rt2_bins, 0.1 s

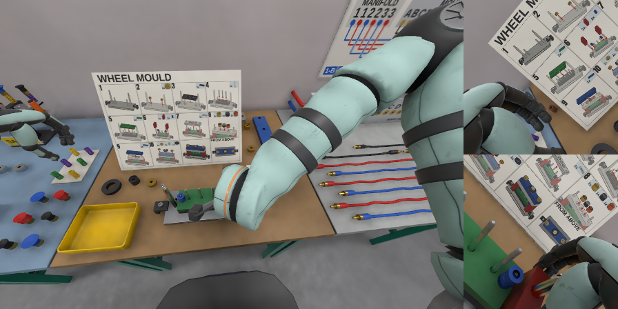R 369 -28 927, 0 0 -100, 100 0 0, 49, tips 13 7 105, 19 69 105, 5 69 105. L 436 332 1053, 0 0 -100, -100 0 0, 30, tips 13 -18 105, 20 -60 105, 6 -61 106. Base. Head -6 39. Camera 178 -7 1305, 64 -8 -76, -10 -99 2

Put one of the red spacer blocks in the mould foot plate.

0 128 128 128 128 128 128 146 128 128 128 128 128 128 128 128 128 128 128 128 128 128 128 161 128 128 128 128 128 128 128 128 128 128 128 128 128 128
